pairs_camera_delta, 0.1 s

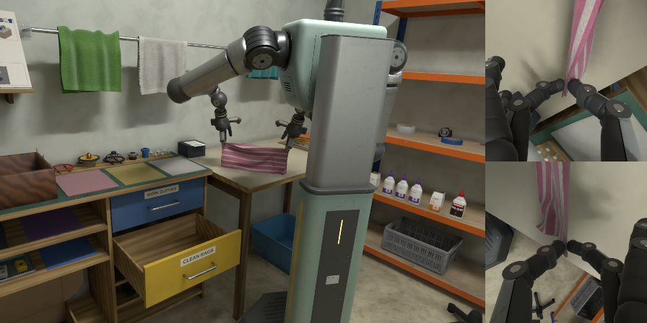R 220 -67 1599, -22 77 59, 10 -59 80, 0, tips 0 -10 144, 23 86 142, 0 8 146, -23 90 139. L -93 -99 1639, 7 81 58, -9 59 -81, 1, tips 0 11 144, 23 -78 145, 0 -8 145, -23 -78 145. Base. Camera 1286, 6 -96 -29

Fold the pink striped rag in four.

R: position x=+2 y=+8 z=+19 rotation rx=-1.3 ry=-0.1 rz=+0.1 grip=-1 thumb thumb_x=+0 thumb_y=+5 thumb_z=-2 index index_x=+0 index_y=+4 index_z=-3 middle middle_x=+0 middle_y=-7 middle_z=-3 ring ring_x=+0 ring_y=+0 ring_z=+0 | L: position x=+1 y=+7 z=+19 rotation rx=-1.4 ry=-0.2 rz=+0.1 grip=-1 thumb thumb_x=+0 thumb_y=-5 thumb_z=-2 index index_x=+0 index_y=-1 index_z=+0 middle middle_x=+0 middle_y=+7 middle_z=-3 ring ring_x=+0 ring_y=+0 ring_z=+0 | base forward=+0 left=+0 turn_left=+0.0
